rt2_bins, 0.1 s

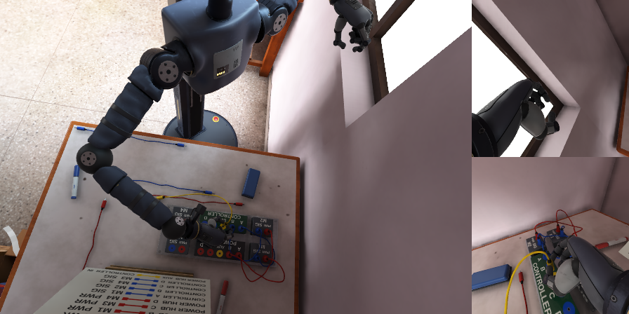R 548 -301 101, -7 69 -72, 100 10 0, 2, tips 18 34 106, 18 58 108, 6 45 63, -10 43 56, -22 42 51. L 387 212 537, 50 0 -87, -87 0 -50, 12, tips 17 -28 106, 17 -66 108, 6 -43 74, -10 -40 66, -21 -39 60. Base. Camera 552 -450 1044, -19 34 -92, 62 77 16

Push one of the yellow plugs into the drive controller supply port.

0 128 128 122 128 128 128 255 128 128 128 128 128 128 128 128 128 128 128 128 128 128 128 128 128 128 128 128 128 223 128 128 128 128 128 128 128 128 128 128 128 128 128 128 128 128 128 128
